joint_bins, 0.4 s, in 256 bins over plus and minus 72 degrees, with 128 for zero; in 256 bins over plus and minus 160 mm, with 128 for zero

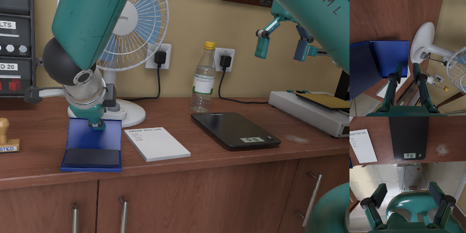R joints -41 39 83 -16 72 48, 433 72 228, 0 0 -100, 0 -100 0, 96. L joints 44 31 104 71 35 -37, 532 430 68, 69 -33 -64, 64 -14 76, 26. Torso joints 449. Camera -82 551 309, 85 -41 -34, -39 -91 13

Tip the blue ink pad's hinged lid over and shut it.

128 128 128 128 128 128 255 126 128 127 121 125 136 96 128
